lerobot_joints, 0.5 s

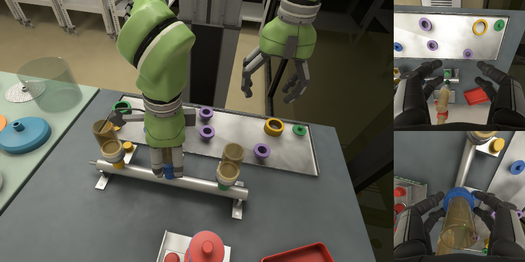R joints -22 35 24 40 136 125 -38, 607 17 136, 0 0 -100, -96 -28 1, 56, tips 19 -36 147, 18 36 147, -18 36 147, -18 -36 146. L joints 1 -32 95 54 111 158 20, 451 205 231, 0 0 -100, 1 100 0, 65, tips 18 41 146, 18 -41 146, -18 -40 146, -18 41 146. Torso joints 838. Base. Camera 846 106 518, -64 -9 -76, -18 98 4
{"right_j1.pos": -22.2, "right_j2.pos": 35.3, "right_j3.pos": 24.2, "right_j4.pos": 40.5, "right_j5.pos": 136.3, "right_j6.pos": 124.5, "right_j7.pos": -37.8, "right_grip.pos": 44, "right_thumb_x.pos": 18.7, "right_thumb_y.pos": -35.7, "right_thumb_z.pos": 146.8, "right_index_x.pos": 18.4, "right_index_y.pos": 36.3, "right_index_z.pos": 146.6, "right_middle_x.pos": -18.4, "right_middle_y.pos": 36.5, "right_middle_z.pos": 146.8, "right_ring_x.pos": -18.4, "right_ring_y.pos": -35.9, "right_ring_z.pos": 146.5, "left_j1.pos": 0.9, "left_j2.pos": -31.7, "left_j3.pos": 95.0, "left_j4.pos": 53.6, "left_j5.pos": 110.8, "left_j6.pos": 158.2, "left_j7.pos": 19.7, "left_grip.pos": 52, "left_thumb_x.pos": 18.3, "left_thumb_y.pos": 40.8, "left_thumb_z.pos": 146.2, "left_index_x.pos": 18.4, "left_index_y.pos": -40.7, "left_index_z.pos": 146.3, "left_middle_x.pos": -18.4, "left_middle_y.pos": -40.4, "left_middle_z.pos": 146.4, "left_ring_x.pos": -18.4, "left_ring_y.pos": 41.1, "left_ring_z.pos": 146.3, "t1.pos": 837.6, "forward.pos": 0.0, "left.pos": 0.0, "turn_left.pos": 0.0}

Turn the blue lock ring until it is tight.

{"right_j1.pos": -22.3, "right_j2.pos": 32.7, "right_j3.pos": 32.0, "right_j4.pos": 33.2, "right_j5.pos": 138.3, "right_j6.pos": 120.9, "right_j7.pos": -103.0, "right_grip.pos": 44, "right_thumb_x.pos": 18.7, "right_thumb_y.pos": -35.9, "right_thumb_z.pos": 146.8, "right_index_x.pos": 18.4, "right_index_y.pos": 36.3, "right_index_z.pos": 146.5, "right_middle_x.pos": -18.4, "right_middle_y.pos": 35.6, "right_middle_z.pos": 146.8, "right_ring_x.pos": -18.4, "right_ring_y.pos": -36.0, "right_ring_z.pos": 146.4, "left_j1.pos": 0.9, "left_j2.pos": -31.7, "left_j3.pos": 95.0, "left_j4.pos": 53.6, "left_j5.pos": 110.8, "left_j6.pos": 158.2, "left_j7.pos": 19.7, "left_grip.pos": 53, "left_thumb_x.pos": 18.3, "left_thumb_y.pos": 41.0, "left_thumb_z.pos": 146.2, "left_index_x.pos": 18.4, "left_index_y.pos": -41.5, "left_index_z.pos": 146.3, "left_middle_x.pos": -18.4, "left_middle_y.pos": -40.8, "left_middle_z.pos": 146.4, "left_ring_x.pos": -18.4, "left_ring_y.pos": 41.5, "left_ring_z.pos": 146.3, "t1.pos": 837.6, "forward.pos": -0.1, "left.pos": 0.0, "turn_left.pos": 0.0}
